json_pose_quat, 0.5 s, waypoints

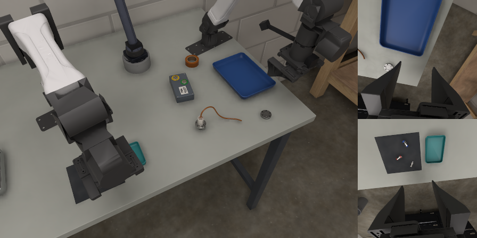R 397 -294 115, -1 5 -100, 6 100 5, 68. L 397 297 101, -9 4 -99, 5 100 4, 75. Camera 775 -338 691, -53 35 -78, 58 81 -3
{"right": {"position": [0.397, -0.294, 0.115], "rotation": [0.008, -0.028, -0.999, -0.023], "gripper": 0.068}, "left": {"position": [0.397, 0.297, 0.101], "rotation": [0.046, -0.026, -0.998, -0.021], "gripper": 0.075}}

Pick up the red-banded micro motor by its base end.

{"right": {"position": [0.381, -0.307, 0.109], "rotation": [-0.032, -0.144, -0.989, 0.009], "gripper": 0.053}, "left": {"position": [0.379, 0.236, 0.119], "rotation": [-0.028, -0.108, -0.994, 0.016], "gripper": 0.054}}
